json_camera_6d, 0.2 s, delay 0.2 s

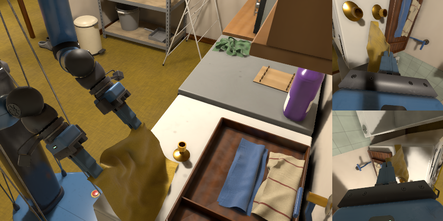R -172 147 668, 63 74 23, -62 31 72, 2. L -89 39 787, 63 74 23, 63 -31 -71, 2. Base. Camera 1610, 0 -74 -67
{"right": {"position": [-0.172, 0.147, 0.668], "rotation": [-0.455, 0.598, -0.660, -0.625, 0.314, 0.715], "gripper": 0.002}, "left": {"position": [-0.089, 0.039, 0.787], "rotation": [0.459, -0.595, 0.660, 0.628, -0.308, -0.715], "gripper": 0.002}, "base": [0.000, 0.000, 0.000]}

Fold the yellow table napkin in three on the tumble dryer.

{"right": {"position": [-0.159, 0.126, 0.621], "rotation": [-0.455, 0.596, -0.662, -0.631, 0.309, 0.712], "gripper": 0.003}, "left": {"position": [-0.072, 0.009, 0.748], "rotation": [0.458, -0.596, 0.660, 0.629, -0.308, -0.714], "gripper": 0.003}, "base": [0.000, 0.000, 0.000]}
